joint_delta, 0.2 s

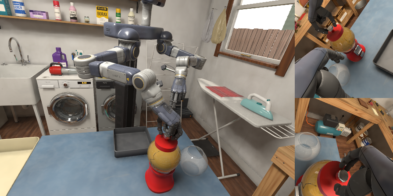R joints 82 81 -87 85 88 -55 -12, 528 -442 1091, 0 0 -100, 98 21 0, 35, tips 15 22 124, 24 72 126, 6 72 125, -10 41 64, -22 40 57. L joints -5 80 -82 82 66 -61 20, 431 -206 1105, 0 0 -100, -38 93 0, 96, tips 15 12 123, 23 -106 124, 6 -106 125, -10 -40 67, -21 -39 59. Torso joints 715. Base. Camera 713 -892 1468, -50 75 -43, 81 58 9

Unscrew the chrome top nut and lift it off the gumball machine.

R499519471568331507829501t500500500i500500500m500501500r500500501l500499501 L499501500499500499500500t500500500i499500500m500500500r500500500l500500500 B500500500
